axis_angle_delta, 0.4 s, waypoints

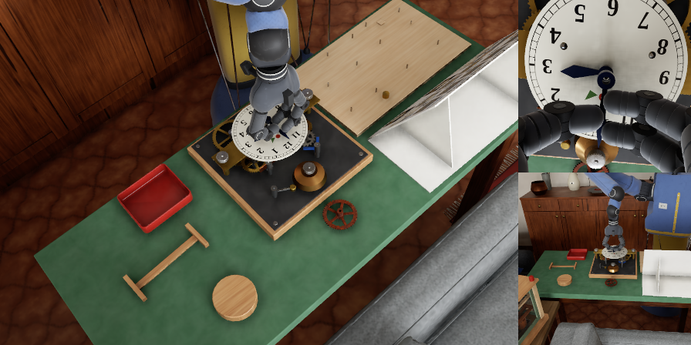R 699 -249 942, 0 0 -100, -33 94 0, 0, tips 0 -13 158, 15 8 160, -15 8 160. Camera 1396 -490 1929, -52 13 -84, 39 91 -10

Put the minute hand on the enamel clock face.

position: 0.0 0.0 -0.5; gripper: 0.0; thumb: 0.0 0.2 -0.1; index: 0.0 -0.1 -0.1; middle: 0.0 -0.3 -0.2
